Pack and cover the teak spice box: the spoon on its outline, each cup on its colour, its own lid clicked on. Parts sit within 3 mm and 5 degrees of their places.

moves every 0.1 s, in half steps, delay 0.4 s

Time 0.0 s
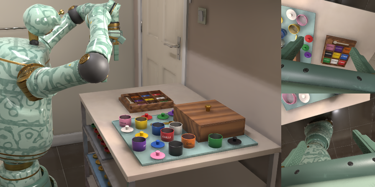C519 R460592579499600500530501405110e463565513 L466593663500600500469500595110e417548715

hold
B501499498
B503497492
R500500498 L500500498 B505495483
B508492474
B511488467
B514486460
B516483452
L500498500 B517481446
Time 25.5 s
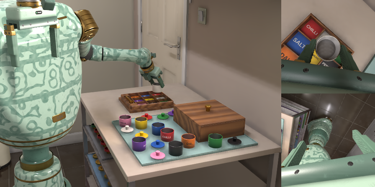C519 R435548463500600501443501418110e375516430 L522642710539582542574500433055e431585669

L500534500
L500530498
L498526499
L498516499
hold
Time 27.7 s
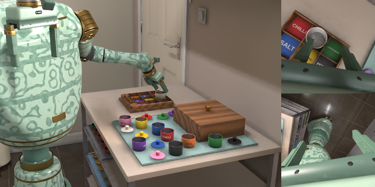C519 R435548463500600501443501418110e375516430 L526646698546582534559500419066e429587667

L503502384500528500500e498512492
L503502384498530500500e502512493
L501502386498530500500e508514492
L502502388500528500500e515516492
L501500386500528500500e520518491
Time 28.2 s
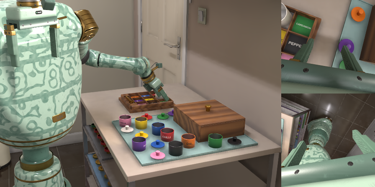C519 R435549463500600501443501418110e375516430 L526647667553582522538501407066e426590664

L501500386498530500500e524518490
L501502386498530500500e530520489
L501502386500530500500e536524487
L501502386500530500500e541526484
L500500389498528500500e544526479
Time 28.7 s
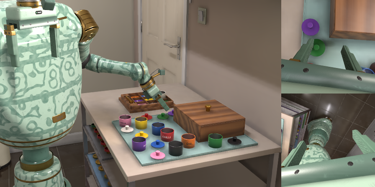C519 R435548463500600501443501418110e375516430 L527647633557582505509500400066e430595662

L499500395498526500500e544526477
L498500408498524500500e539524476
L498500435498518500500
L501500461500510500500
L499500480500506500500
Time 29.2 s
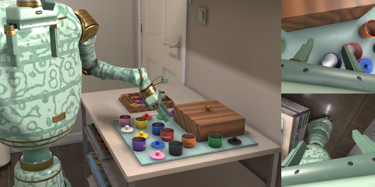C519 R435548463500600501443501418110e375516430 L527648603557582490483500402066e441602656

L500500490
hold
L500500498
hold
hold
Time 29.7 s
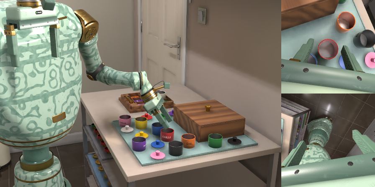C519 R435548463500600501443501418110e375516430 L526648592555582485473500404066e447605653

L498520499
L498540499
L500540498
L500530498e492508492
L500518500e493504496
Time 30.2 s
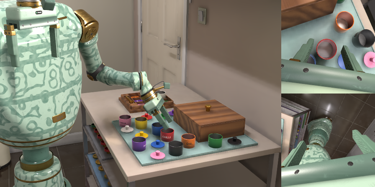C519 R435548463500600501443501418110e375516430 L526650592555582485473500404066e446606652

Le496502499
hold
hold
L498498500500500500483
hold
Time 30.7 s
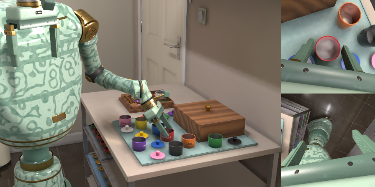C519 R435548463500600501443501418110e375516430 L526657592555582485473500404066e445607651

hold
hold
L500494500
L500470500500498500500
L500444502500492500500
L500434510500480500500e496512484
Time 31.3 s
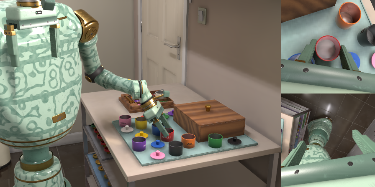C519 R435548463500600501443501418110e375516430 L526657592555582485473500404055e445607651

L499436521500468500500e489524470
L497450546500464500500e480518478
L499466570500464500500e474504494
L496482594500466500500e464490513
L495492608500468500500e458480523
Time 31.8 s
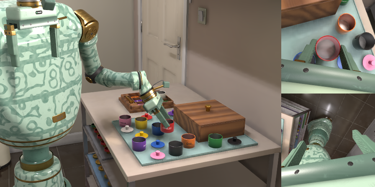C519 R435548463500600501443501418110e375516430 L526643594557582492487500401055e444609648

L494498611500468500500e458480521
L494500613502466500500e463480515
L494502613502464500500e467484510
L492504613500464500500e472488505
L492504613500464500500e478492503
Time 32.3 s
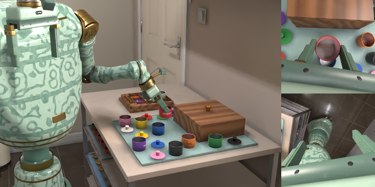C519 R435548463500600501443501418110e375516430 L525638619556582509518499402055e434606652

L492504613500462500500e486494503
L492502613502462501500e492496502
L492502611502464501500e499496502
L492502611500464500500e503496505
L492504611500464500500e510498506
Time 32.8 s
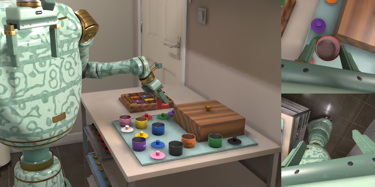C519 R435548463500600501443501418110e375516430 L524639649550582527549499413055e427603654

L492502611502464500500
L492502609502464500500
L491502607500464500500
L493502609500464500500
L492504609500464502500e542494510
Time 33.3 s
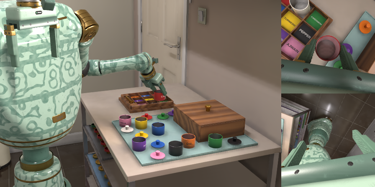C519 R435548463500600501443501418110e375516430 L521640682536582544578500437055e429601656

L491502607500464502500
L493502596502468500500
L493500582502474500500
L495500555502482500500
L499500531500488500500
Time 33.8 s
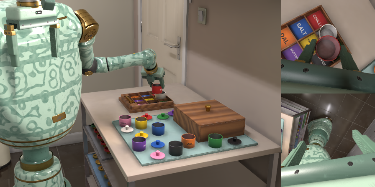C519 R435548463500600501443501418110e375516430 L519641709521583552593500463055e438599659

L500500516
L500498510502498500500
hold
hold
hold
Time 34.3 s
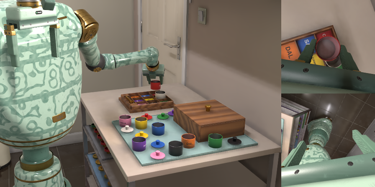C519 R435548463500600501443501418110e375516430 L518641723513582555598500478055e445596662

L504508524
L508516543
L509526535
L504534516500500500500
L501536504
L500534500
